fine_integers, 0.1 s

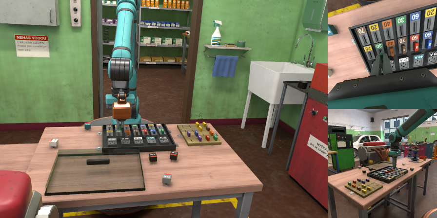R 487 -292 67, 0 0 -100, 45 90 0, 7. Camera 1367 -803 532, -72 60 -36, 62 78 7
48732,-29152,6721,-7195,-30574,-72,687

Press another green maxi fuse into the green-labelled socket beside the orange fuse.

48597,-29674,5638,-7179,-30572,12,0
